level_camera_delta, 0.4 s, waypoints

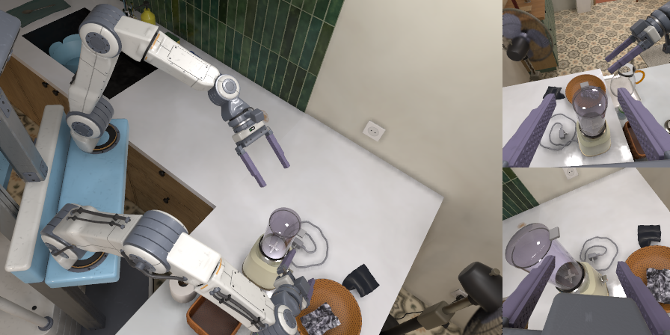R 243 888 315, 41 59 70, 60 40 -69, 80. L 151 745 513, 59 55 -59, -71 0 -71, 80. Camera 2146, 10 81 57, 99 -12 0

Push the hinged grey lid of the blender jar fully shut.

done
